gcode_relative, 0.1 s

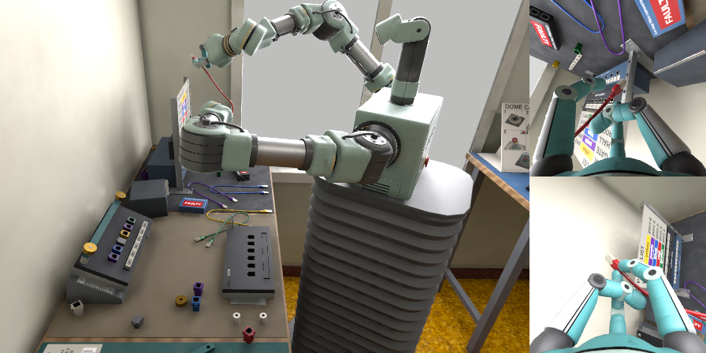R 639 73 458, 90 -18 -39, -38 7 -92, 15, tips 0 28 100, 8 5 147, -9 5 147. L 585 157 168, 54 -32 -77, -14 88 -46, 40, tips 0 -27 99, 24 -14 147, -24 -14 147. Base. Camera -113 997 697, 41 -77 -48, -87 -49 5

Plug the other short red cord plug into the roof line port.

T1 G91 G1 X0.0 Y0.0 Z0.0 A0.0 B0.0 C0.0 S17.6
T2 G91 G1 X0.0 Y0.0 Z0.0 A0.0 B0.0 C0.0 S28.8
T2 M100 (thumb) 0.0 -0.1 1.0
